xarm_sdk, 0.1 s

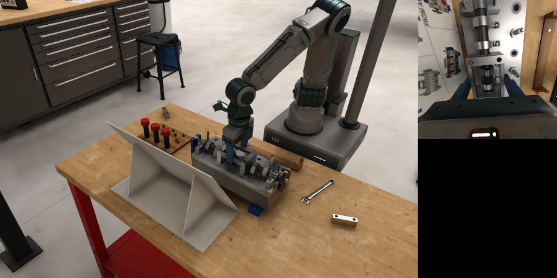R 509 -40 150, -1 0 -100, -100 -3 1, 71. Base. Camera 1190 402 783, -63 -52 -58, -64 77 0
arm.set_servo_cartesian([508.5, -39.6, 150.2, 179.6, 0.2, -88.3])
arm.set_gripper_position(551)
base.move(0.0, 0.0, 0.0)

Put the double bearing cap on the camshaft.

arm.set_servo_cartesian([508.1, -39.5, 148.8, 179.7, 0.3, -88.4])
arm.set_gripper_position(474)
